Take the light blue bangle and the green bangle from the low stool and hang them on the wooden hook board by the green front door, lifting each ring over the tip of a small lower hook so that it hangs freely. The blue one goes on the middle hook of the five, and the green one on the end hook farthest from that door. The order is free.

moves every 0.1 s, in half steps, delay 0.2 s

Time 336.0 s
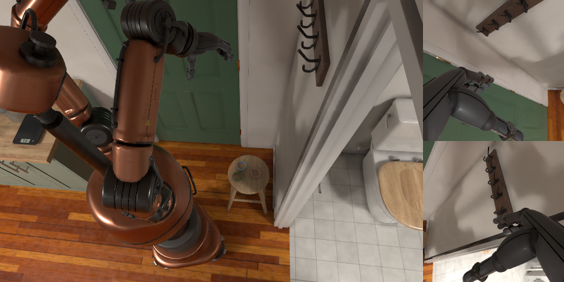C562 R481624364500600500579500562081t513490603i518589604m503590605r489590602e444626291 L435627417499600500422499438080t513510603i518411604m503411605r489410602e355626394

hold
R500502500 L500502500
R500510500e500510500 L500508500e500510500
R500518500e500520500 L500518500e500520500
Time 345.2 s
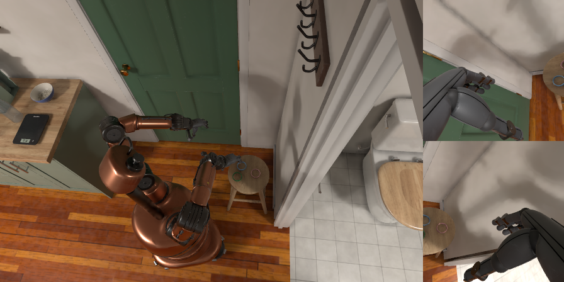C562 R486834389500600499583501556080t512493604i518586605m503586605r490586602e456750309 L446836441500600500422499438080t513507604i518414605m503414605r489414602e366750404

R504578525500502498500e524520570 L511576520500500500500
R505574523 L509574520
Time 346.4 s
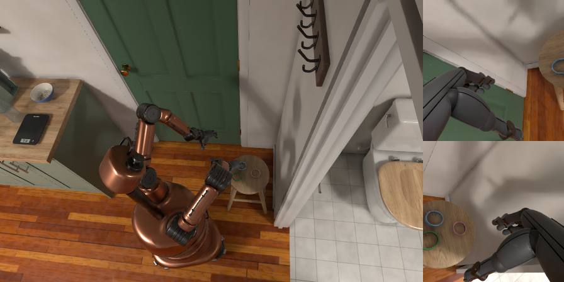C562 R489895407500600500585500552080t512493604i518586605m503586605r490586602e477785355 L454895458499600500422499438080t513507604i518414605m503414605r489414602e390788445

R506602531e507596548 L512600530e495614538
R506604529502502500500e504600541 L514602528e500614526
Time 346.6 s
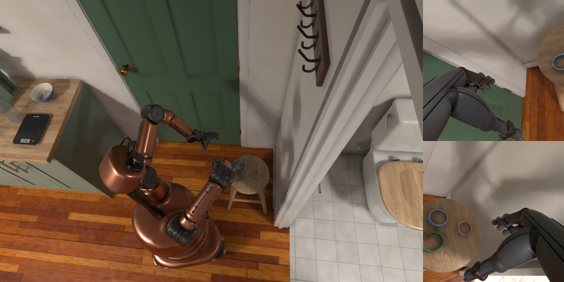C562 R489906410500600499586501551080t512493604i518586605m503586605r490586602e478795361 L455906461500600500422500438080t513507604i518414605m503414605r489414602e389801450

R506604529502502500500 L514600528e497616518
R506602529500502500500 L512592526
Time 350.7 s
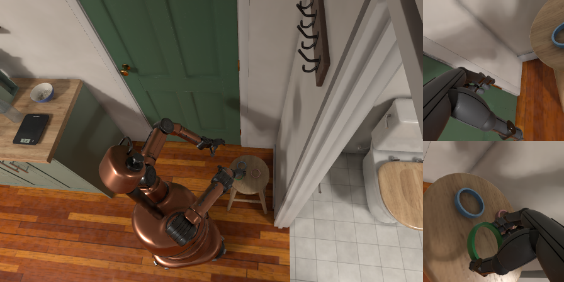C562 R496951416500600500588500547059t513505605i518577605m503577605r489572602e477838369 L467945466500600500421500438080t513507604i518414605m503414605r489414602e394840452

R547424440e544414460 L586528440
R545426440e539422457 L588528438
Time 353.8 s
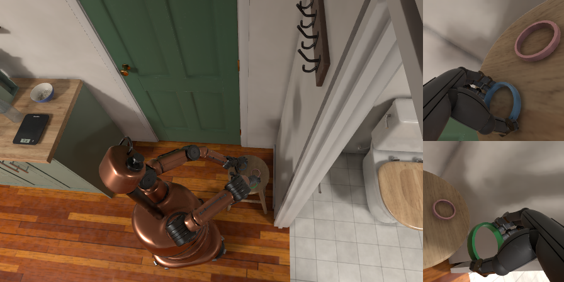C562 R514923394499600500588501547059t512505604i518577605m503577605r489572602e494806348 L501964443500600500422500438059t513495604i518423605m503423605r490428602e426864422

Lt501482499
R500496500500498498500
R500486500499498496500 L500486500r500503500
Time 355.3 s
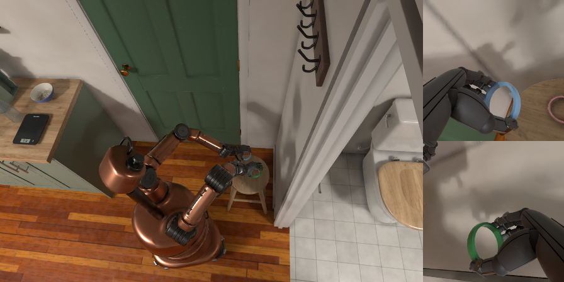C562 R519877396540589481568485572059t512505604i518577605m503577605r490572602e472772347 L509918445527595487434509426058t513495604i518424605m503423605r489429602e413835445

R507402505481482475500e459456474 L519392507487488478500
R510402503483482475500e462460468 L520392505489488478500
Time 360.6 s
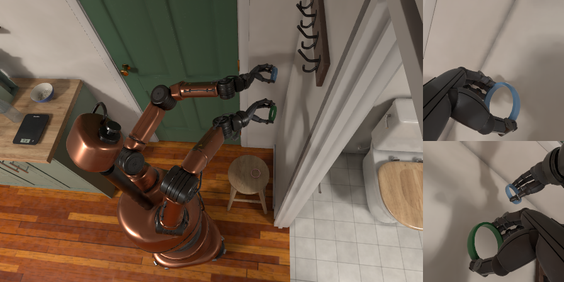C562 R531737401596525489511500599059t513505604i518577605m503577605r490572602e451696316 L537735450597523489489500401059t512495604i517424605m504424605r490429602e416746438

R498484500e500478502 L500486500e500484502
hold
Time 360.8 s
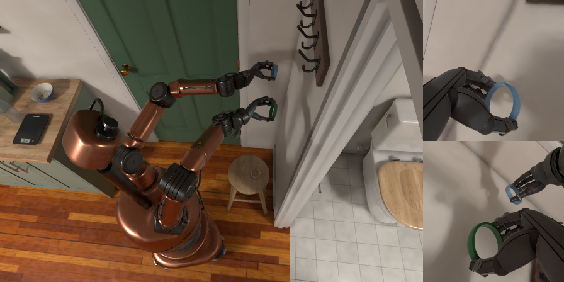C562 R531733401596525489511500599059t513505604i518577605m503577605r490572602e451692317 L537731450597523489489500401058t513495604i517424605m504424605r490429602e416743439

hold
hold
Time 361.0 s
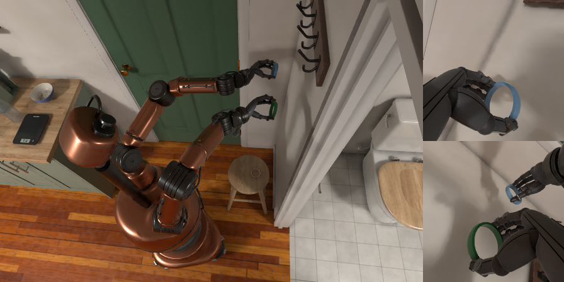C562 R531733401596525489511501599059t513505604i518577605m503577605r490572602e451691317 L537731450597523489489500401058t513495604i517424605m504424605r490429602e416742439

hold
R500498500
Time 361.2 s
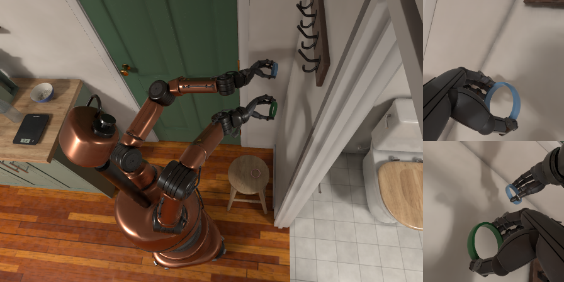C562 R531733401596525489511500599059t513505604i518577605m503577605r490572602e451691317 L537731450597523489489500401058t513495604i517424605m504424605r490429602e416742439

R500498500 L500496500
R500492500e500492498 L500490500e500492500
R500482498e500482498 L498482498e500482500
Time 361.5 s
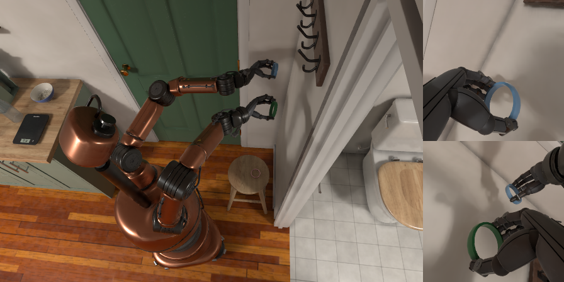C562 R531733401596525489511501599059t513505604i518577605m503577605r490572602e451691317 L537731450597523489489500401058t513495604i517424605m504424605r490429602e416742439

R498470498e500472500 L498470498e500472500
R498462500e500464500 L498462500e500464500
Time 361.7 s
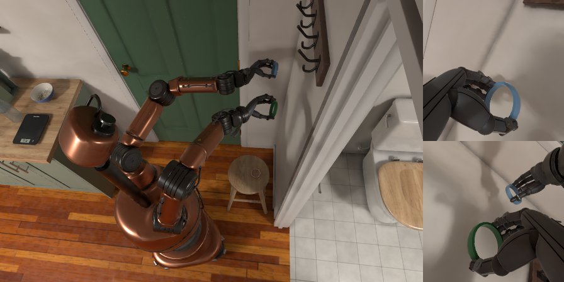C562 R531731401596525489511500599059t513505604i518577605m503577605r490572602e451689317 L537729450597523489489500401058t513495604i517424605m504424605r490429602e416740439

R498454500e498458498 L500454500e500456498
R500448500e498456498 L500446500e501452496
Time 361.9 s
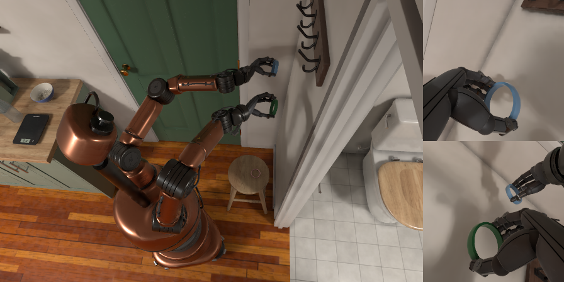C562 R531727401596525489511500599059t513505604i518577605m503577605r490572602e451686317 L537725450597523489489500401058t513495604i517424605m504424605r490429602e416737439

R500450500e498458498 L500448500e500454498
R498454500e500458498 L498454500e500458500
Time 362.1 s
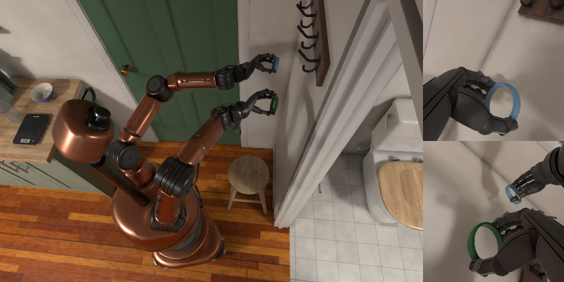C562 R531720401596525489511500599059t513505604i518577605m503577605r490572602e451681316 L537718450597523489489500401058t513495604i517424605m504424605r490429602e416731438

R498458500e500458498 L498460500e500460500
R500458498e500458500 L498458500e500458500
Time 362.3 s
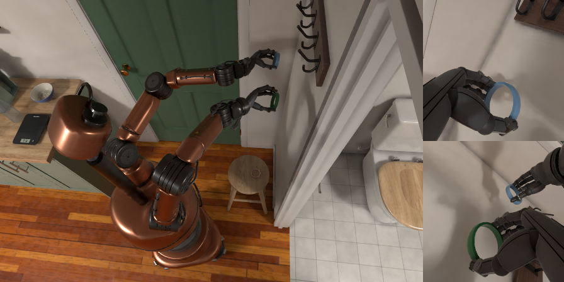C562 R531716401596525489511500599059t513505604i518577605m503577605r490572602e451676316 L537714450597523489489500401058t513495604i517424605m504424605r490429602e416727438

R500458498e498458500 L500458500e500458500
R500456500e500458500 L500456498e500456498
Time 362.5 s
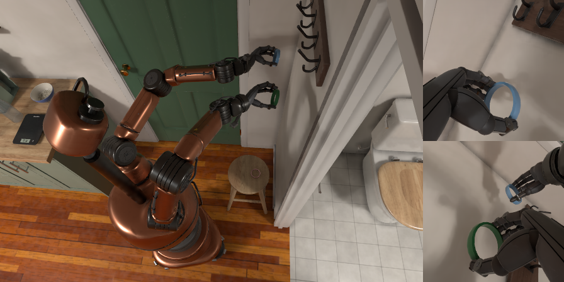C562 R531712401596525489511500599059t513505604i518577605m503577605r490572602e451672316 L537710450597523489489500401058t513495604i517424605m504424605r490429602e416722438

R498458500e500458500 L500458498e500458500
R500456500e500458500 L498456500e500458500
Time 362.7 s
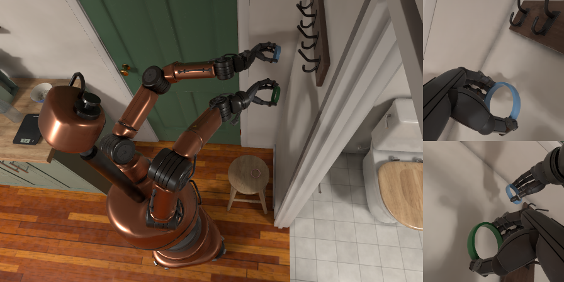C562 R531707401596525489511500599059t513505604i518577605m503577605r490572602e451667316 L537705450597523489489500401058t513495604i517424605m504424605r490429602e416717438

R500458500e500458500 L498460500e500460500
R498458500e500458500 L498458500e500460500
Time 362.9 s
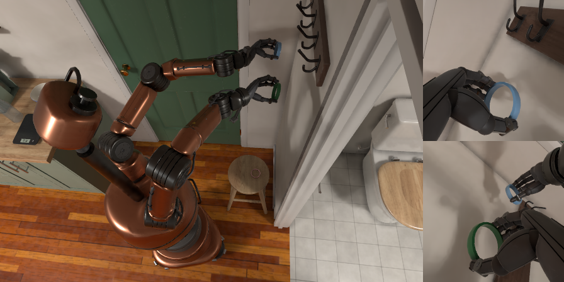C562 R531702401596525489511500599059t513505604i518577605m503577605r490572602e451663316 L537701450597523489489500401058t513495604i517424605m504424605r490429602e416713438

R498458500e500458500 L500456500e500458500
R500456500e500458500 L500456500e500458500
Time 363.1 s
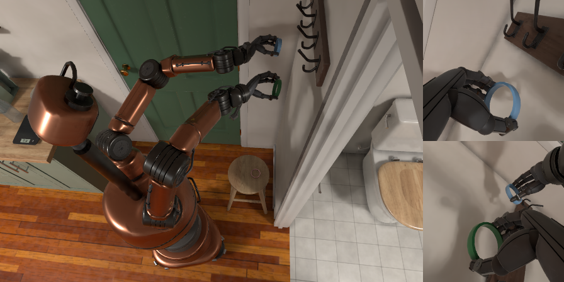C562 R531698401596525489511500599059t513505604i518577605m503577605r490572602e451658316 L537696450597523489489500401058t513495604i517424605m504424605r490429602e416708438

R500458498e500458500 L500458498e500458500
R498456498e500458498 L498456500e500458500
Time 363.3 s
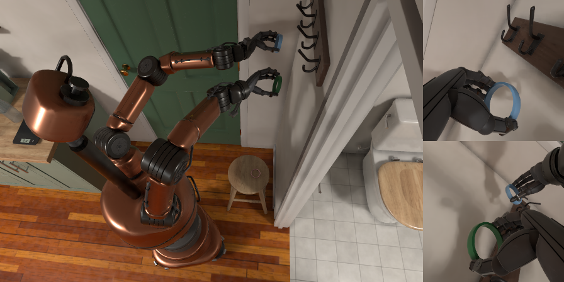C562 R531693401596525489511500599059t513505604i518577605m503577605r490572602e451653316 L537691450597523489489500401058t513495604i517424605m504424605r490429602e416704438

R498458500e500458500 L498458500e500458500
R500458500e500458500 L498458500e500458500
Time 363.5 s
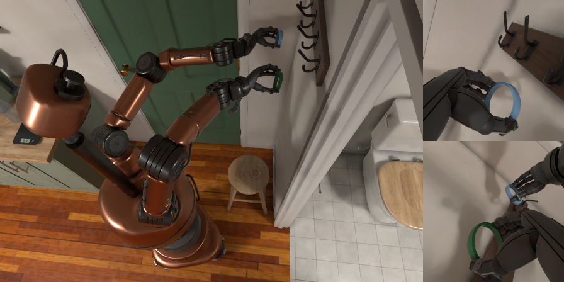C562 R531689401596525489511500599059t513505604i518577605m503577605r490572602e451649316 L537687450597523489489500401058t513495604i517424605m504424605r490429602e416699438

R500458500e500458500 L500458500e500458500
R500456500e500458500 L500456500e500458500
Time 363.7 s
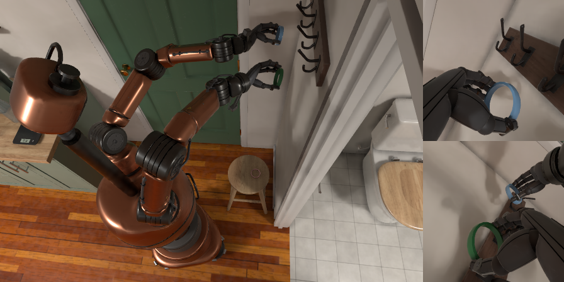C562 R531684401596525489511500599059t513505604i518577605m503577605r490572602e451644316 L537682450597523489489500401058t513495604i517424605m504424605r490429602e416695438

R498460500e500458500 L500460498e500460500
R498470500e500460502 L498468498e500464502
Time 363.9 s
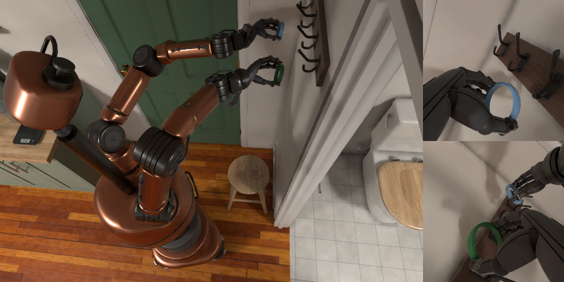C562 R531679401596525489511500599059t513505604i518577605m503577605r490572602e451639316 L537678450597523489489500401058t513495604i517424605m504424605r490429602e416690438

R500480498e502468502 L498478500e499474504
R500488500e500484500 L500488500
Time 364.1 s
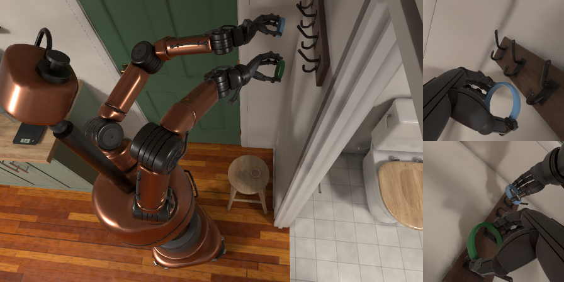C562 R531675401596525489511500599059t513505604i518577605m503577605r490572602e451635317 L537673450597523489489500401058t513495604i517424605m504424605r490429602e416686438

Re498496500 Li500510501m499507500r501503499
hold
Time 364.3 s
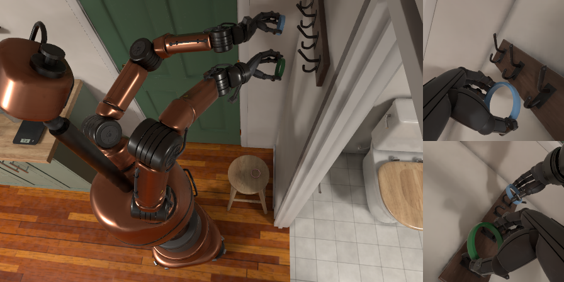C562 R531675401596525489511500599059t513505604i518577605m503577605r490572602e451633317 L537673450597523489489500401058t513495604i517424605m504424605r490429602e416684439

hold
hold
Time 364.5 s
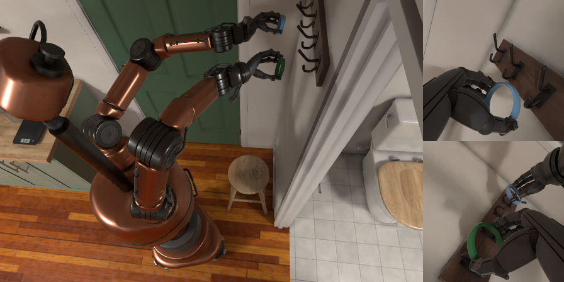C562 R531675401596525489511501599059t513505604i518577605m503577605r490572602e451633317 L537673450597523489489500401058t513495604i518424606m503424606r490429602e416684439

R510498497 L510498499
R525498496500498498500 L524500499
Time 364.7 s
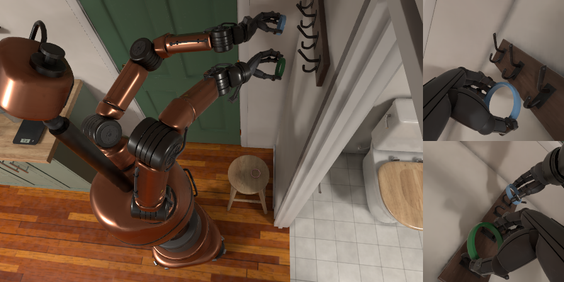C562 R531675401596525489511500599059t513505604i518577605m503577605r490572602e451633317 L537673450597523489489500401058t513495604i518424606m503424606r490429602e416684439

R546500492 L545504496
R558500488500498500500 L555506496500498500500
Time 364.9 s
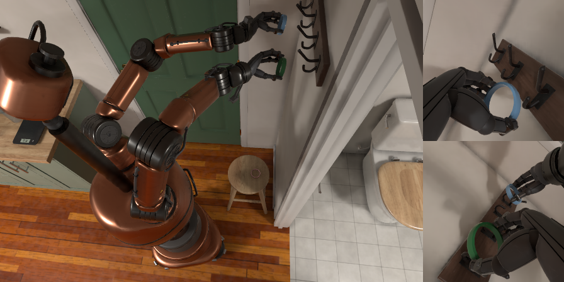C562 R533675401596524489511500599059t513505604i518577605m503577605r490572602e452633317 L539673450597523489489500401058t513495604i518424606m503424606r490429602e418685437

R554502490 L549504495
R539502494500498500500 L535504497
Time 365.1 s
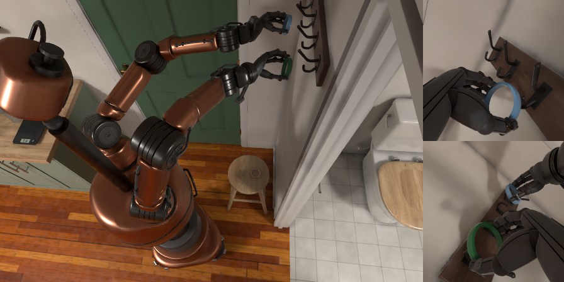C562 R539675400597524490510500599059t513505604i518577605m503577605r490572602e454634318 L545674450597523489489500401058t513495604i518424606m503424606r490429602e424686433

R527502498 L527504498
R523504497 L522504499
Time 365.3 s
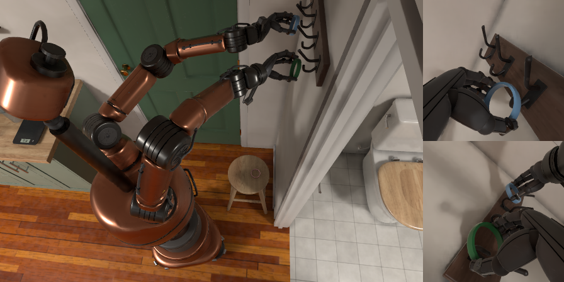C562 R545676399597524491509500600059t513505604i518577605m503577605r490572602e456635319 L550675450597523490489500401058t513495604i518424606m503424606r490429602e428686429

R525506496500500498500 L523508497
R525510496 L525512496500498498500
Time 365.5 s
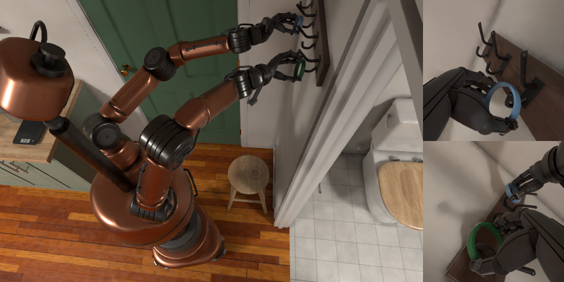C562 R547676399597524491509500600059t513505604i518577605m503577605r490572602e457636320 L552675450597523490489500401058t513495604i518424606m503424606r490429602e431687426

R517518496499500494500 L517520496499498494500
R508524499499500490500 L506526499497500490500t499481499m501507499
